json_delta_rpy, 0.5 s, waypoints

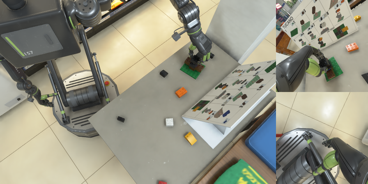R 8 -187 380, 2 78 -63, 27 -61 -74, 96, tips 15 -12 123, 21 106 124, 4 106 125, -13 107 122, -28 104 102. L 235 638 849, 0 0 -100, -83 -56 0, 26, tips 16 -26 124, 24 -67 125, 6 -67 125, -10 -43 56, -22 -42 51. Base. Camera 650 244 1624, -39 10 -92, 29 96 -2

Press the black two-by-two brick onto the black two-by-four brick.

{"right": {"position": {"x": 0.2, "y": 0.1, "z": 0.1}, "rotation": {"roll": -0.1, "pitch": 0.0, "yaw": 0.0}, "thumb": {"thumb_x": 0.0, "thumb_y": 0.1, "thumb_z": 0.0}, "index": {"index_x": 0.0, "index_y": -0.1, "index_z": 0.0}, "ring": {"ring_x": 0.0, "ring_y": -0.1, "ring_z": 0.0}}, "left": {"position": {"x": 1.1, "y": 4.8, "z": -16.9}, "grip": 0.12, "thumb": {"thumb_x": 1.5, "thumb_y": -21.1, "thumb_z": -6.5}, "index": {"index_x": -1.1, "index_y": 9.5, "index_z": -2.7}, "middle": {"middle_x": -0.9, "middle_y": 10.2, "middle_z": -3.5}, "ring": {"ring_x": -0.1, "ring_y": -0.2, "ring_z": -0.1}, "little": {"little_x": 0.4, "little_y": 0.0, "little_z": -0.1}}, "base": {"forward": 0.0, "left": -0.1, "turn_left": 0.0}}
